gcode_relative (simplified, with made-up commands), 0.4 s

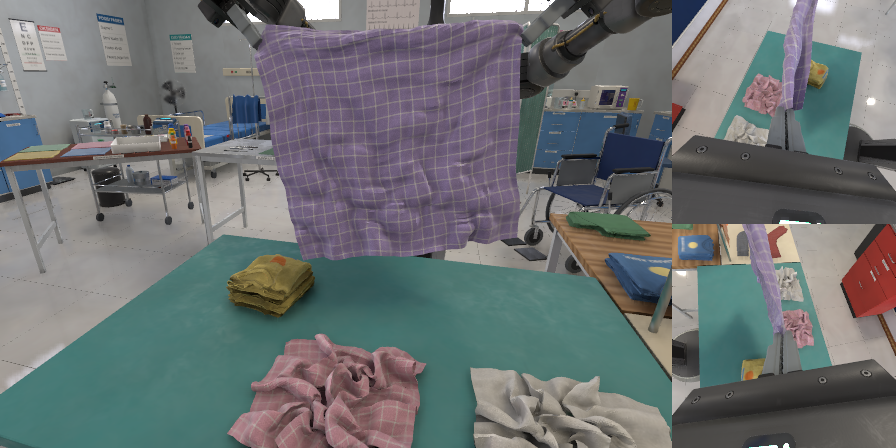R 703 -266 1330, 25 66 -71, 95 -3 30, 2. L 662 159 1330, 24 -66 -71, -97 -16 -18, 1. Base. Camera 1334 49 1277, -89 -25 -37, -27 96 0

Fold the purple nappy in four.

T1 G91 G1 X-0.7 Y-1.5 Z0.2 A0.0 B0.0 C0.0 S0.0
T2 G91 G1 X-0.1 Y-1.7 Z0.8 A0.0 B0.0 C0.0 S0.0
M100 (base) -6.8 -0.3 4.3
